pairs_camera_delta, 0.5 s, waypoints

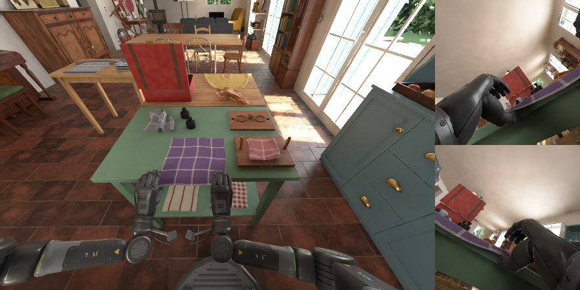R -4 139 581, -1 -43 90, 0 -90 -43, 45, tips 15 16 125, 21 77 125, 4 77 125, -12 77 122, -28 80 109. L -229 140 579, 1 -43 91, 0 91 43, 46, tips 15 -17 125, 21 -77 125, 4 -77 125, -13 -77 122, -28 -80 109. Base. Head 0 40. Camera 528, 0 -70 -71

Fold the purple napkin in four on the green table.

R: position x=+1 y=-4 z=-5 grip=+1 thumb thumb_x=+0 thumb_y=+0 thumb_z=+0 index index_x=+0 index_y=+1 index_z=+0 middle middle_x=+0 middle_y=+1 middle_z=+0 ring ring_x=+0 ring_y=+0 ring_z=+0 little little_x=+0 little_y=+0 little_z=+0 | L: position x=+0 y=-4 z=-5 rotation rx=+0.1 ry=+0.0 rz=+0.1 grip=-1 thumb thumb_x=+0 thumb_y=+0 thumb_z=+0 index index_x=+0 index_y=+0 index_z=+0 ring ring_x=+0 ring_y=+0 ring_z=+0 little little_x=+0 little_y=+0 little_z=+0 | base forward=+0 left=+0 turn_left=+0.0 | head pan=+0.7 tilt=-0.6
